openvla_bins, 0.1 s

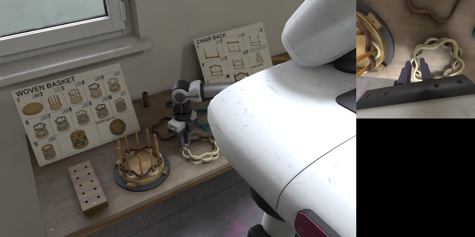R 21 92 1141, 5 81 59, 64 -48 60, 23. Base. Camera 813, -5 -80 -59

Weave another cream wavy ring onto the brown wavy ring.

129 132 130 128 128 128 53 128 128 128
